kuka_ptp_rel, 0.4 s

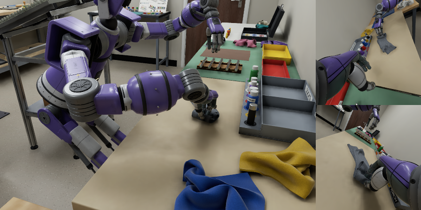R joints 104 55 -67 93 115 -59 -50, 554 -151 23, 6 22 -97, 24 94 23, 5, tips 15 38 123, 23 58 125, 6 57 124, -10 40 59. L joints 102 64 -36 100 100 -90 -21, 505 278 153, 0 0 -100, -57 82 0, 42, tips 15 -18 124, 24 -75 125, 6 -76 125, -10 -40 66. Torso joints 298. Base. Camera 665 -950 455, -30 84 -45, 94 33 0

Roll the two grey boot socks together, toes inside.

R: PTP_REL {A1 0.12, A2 -0.18, A3 -0.02, A4 -0.01, A5 -0.12, A6 0.00, A7 0.22}
R: GRIP(3.0)
R: SET_thumb({thumb_x -1.0, thumb_y -5.3, thumb_z 2.0})
R: SET_index({index_x 0.6, index_y 2.1, index_z 1.3})
R: SET_middle({middle_x 0.1, middle_y 2.6, middle_z 1.4})
R: SET_ring({ring_x 0.0, ring_y 1.3, ring_z 0.8})
L: GRIP(42.3)
